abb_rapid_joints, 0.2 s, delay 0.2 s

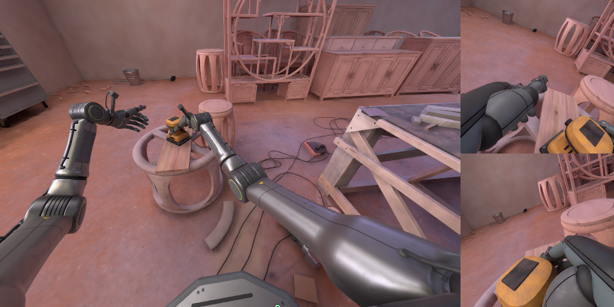R joints 67 -10 48 9 -45 63, 908 175 485, 26 78 -57, 95 -30 2, 111, tips 18 -8 148, 25 122 149, 5 119 150, -15 121 145, -33 116 126. L joints 51 32 79 46 -76 58, 862 288 529, 24 -73 -64, -90 -41 13, 0, tips 76 -113 95, 27 -95 124, 5 -100 132, -16 -93 126, -38 -82 108. Torso joints 160. Camera 140 -10 899, 77 -11 -63, -13 -99 0
T_ROB_R: MoveAbsJ [66.6,-10.1,47.7,8.9,-45.1,62.7], vmax, fine, tool0;
T_ROB_R: g_MoveTo 110.9;
T_ROB_R: Set_thumb [17.8,-8.1,147.8];
T_ROB_R: Set_index [25.4,122.0,149.0];
T_ROB_R: Set_middle [4.8,119.1,149.6];
T_ROB_R: Set_ring [-14.7,121.0,145.0];
T_ROB_R: Set_little [-32.9,116.3,125.9];
T_ROB_L: MoveAbsJ [50.6,32.0,78.7,45.8,-75.7,58.3], vmax, fine, tool0;
T_ROB_L: g_MoveTo 0.0;
T_ROB_L: Set_thumb [76.2,-113.5,94.5];
T_ROB_L: Set_index [27.1,-95.3,124.4];
T_ROB_L: Set_middle [5.3,-100.5,132.0];
T_ROB_L: Set_ring [-15.6,-93.3,125.9];
T_ROB_L: Set_little [-38.1,-81.9,108.3];
Set_torso [159.5];

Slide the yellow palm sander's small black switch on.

T_ROB_R: MoveAbsJ [66.1,-9.5,50.5,9.0,-48.5,63.5], vmax, fine, tool0;
T_ROB_R: g_MoveTo 114.2;
T_ROB_R: Set_thumb [17.8,-12.8,146.8];
T_ROB_R: Set_index [25.4,124.8,148.4];
T_ROB_R: Set_middle [4.8,124.7,149.5];
T_ROB_R: Set_ring [-14.7,125.6,145.0];
T_ROB_R: Set_little [-33.5,123.5,122.1];
T_ROB_L: MoveAbsJ [50.5,32.3,79.0,46.0,-76.0,58.1], vmax, fine, tool0;
T_ROB_L: Set_index [27.0,-95.4,124.5];
T_ROB_L: Set_middle [5.3,-100.9,132.3];
T_ROB_L: Set_ring [-15.9,-93.7,126.0];
T_ROB_L: Set_little [-38.1,-82.1,108.8];
